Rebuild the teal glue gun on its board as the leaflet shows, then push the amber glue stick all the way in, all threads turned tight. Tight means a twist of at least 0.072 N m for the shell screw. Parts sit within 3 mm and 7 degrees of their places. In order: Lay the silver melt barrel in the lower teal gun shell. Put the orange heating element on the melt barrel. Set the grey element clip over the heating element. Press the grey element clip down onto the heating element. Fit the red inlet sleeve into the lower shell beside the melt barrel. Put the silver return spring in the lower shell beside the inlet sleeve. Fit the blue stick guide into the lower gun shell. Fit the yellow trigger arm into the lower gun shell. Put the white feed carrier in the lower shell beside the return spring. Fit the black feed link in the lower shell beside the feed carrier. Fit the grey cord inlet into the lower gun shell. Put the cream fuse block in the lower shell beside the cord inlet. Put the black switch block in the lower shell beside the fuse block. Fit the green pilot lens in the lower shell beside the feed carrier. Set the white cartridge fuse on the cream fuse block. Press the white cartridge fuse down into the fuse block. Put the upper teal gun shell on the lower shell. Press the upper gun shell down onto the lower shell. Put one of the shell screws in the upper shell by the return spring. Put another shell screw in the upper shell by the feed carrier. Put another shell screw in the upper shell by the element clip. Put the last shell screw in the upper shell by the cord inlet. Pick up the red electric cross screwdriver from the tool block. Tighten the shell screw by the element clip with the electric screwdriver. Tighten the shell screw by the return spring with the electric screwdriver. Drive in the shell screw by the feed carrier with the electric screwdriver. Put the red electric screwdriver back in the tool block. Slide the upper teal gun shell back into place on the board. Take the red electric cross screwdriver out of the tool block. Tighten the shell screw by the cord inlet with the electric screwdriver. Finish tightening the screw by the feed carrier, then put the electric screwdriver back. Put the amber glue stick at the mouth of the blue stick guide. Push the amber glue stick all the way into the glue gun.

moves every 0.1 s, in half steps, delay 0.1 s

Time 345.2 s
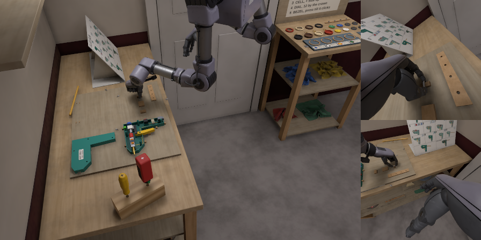C543 R513702597511582444417538541096t515488623i526605624m505606625r484606622l460602603e603675593 L436742559499600502548502412005t514468624i522439626m505457568r489460560l473462555e520682507

L500484500
L500476500m500500497r500499498l500499498
L500472500
L500482500
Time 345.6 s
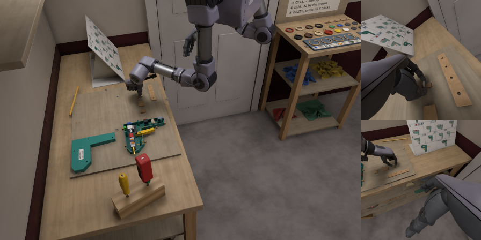C543 R513702597511582444417538541096t515488623i526605624m505606625r484606622l460602603e603675594 L436739559499600502548502412005t514468624i522439626m505457565r488459557l473461553e520682507

Lt503491498m500499499r500499499l500499499
L500500500
hold
L501496494
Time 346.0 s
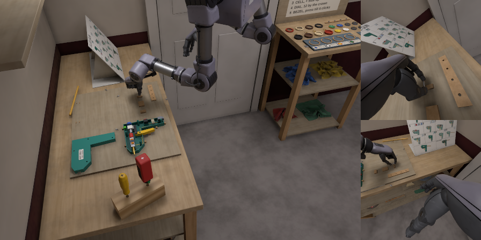C543 R513702597511582444417538541096t515488623i526605624m505606625r484606622l460602603e603675594 L436737559499600502548502412006t515468624i522438626m505456563r488458556l472460551e520682507

L512482468
L525470435
L538472401
L547480383
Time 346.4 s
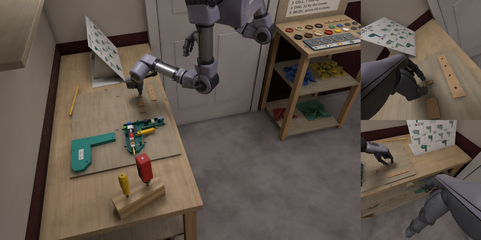C543 R513702597511582444417538541096t515488623i526605624m505606625r484606622l460602603e603675594 L438733552499600502548502412006t515468624i522438626m505456563r488458556l472460551e523681498

L550488376503498499500
L550494376
L550502376
L547510381502500501500
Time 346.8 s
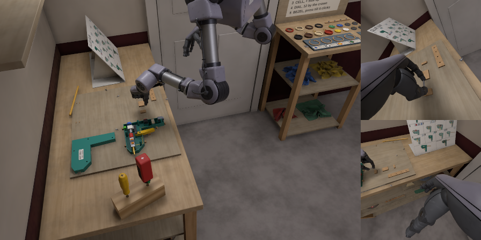C543 R513702597511582444417539541096t515488623i526605624m505606625r484606622l460602603e603675594 L449730526499600502549502413006t515468624i522438626m505456563r488458556l472460551e527665461

L541520400
L529526426
L516520461
hold
